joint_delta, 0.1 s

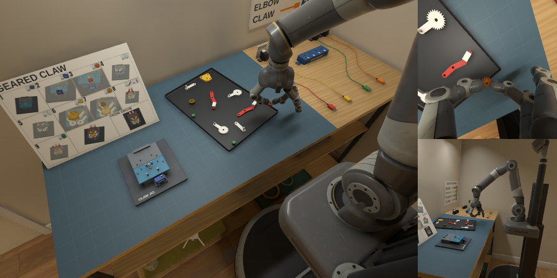R joints -1 9 -8 124 -19 51 106, 480 -71 869, 3 -9 -100, -54 -84 6, 9, tips 0 -18 158, 30 99 175, 0 14 160, -30 97 175. Torso joints 627. Base. Camera 53 415 1474, 53 -27 -80, -50 -87 -4

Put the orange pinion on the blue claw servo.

R470410525575531410542491t500507496i500498501m500488494r500498501 B500500500
